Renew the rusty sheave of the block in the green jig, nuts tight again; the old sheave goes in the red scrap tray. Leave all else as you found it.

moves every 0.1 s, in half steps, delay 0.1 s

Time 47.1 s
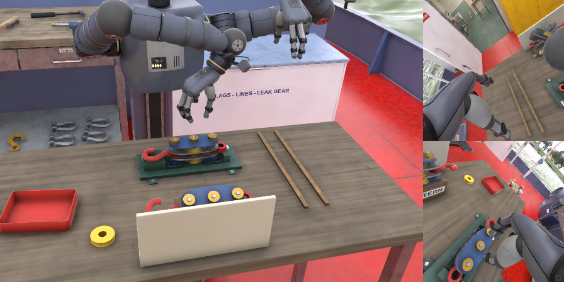C532 R494642505500600500406500466036t515522625i524572625m506572625r490540566l478539559e442575501 L555599532500600500465500594096t515512623i523394624m506394625r490460566l479461560e594592606

R512508503500598500500
R514508507500598500500e503542484
R514508505500598500500e490554473
R510510503500598500500e478544473
R510510501500598500500
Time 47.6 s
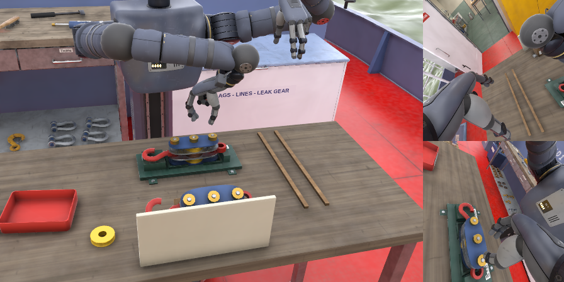C532 R498644506500600500415499553036t515522625i524572625m506572625r490540566l478539559e445588497 L555599532500600500465500594096t515512623i523394624m506394625r490460566l479461560e594592606

R512508505500598500500
R512508507498598500500
R512508505498598500500e431506474
R512508503500598498500e425498478
R512508503500598498500e421490483
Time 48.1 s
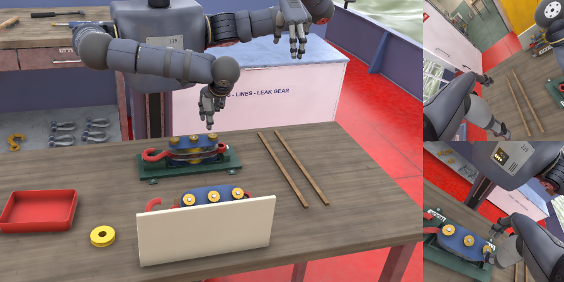C532 R501647507499600500490500599036t515522625i524572625m506572625r490540566l478539559e433591491 L554599532500600500465500594096t515512623i523394624m506394625r490460566l479461560e594592606

R512508505500598498500
R512508507498598498500
R512508507498598500500
R512506505500588498500
R510506505498574498500
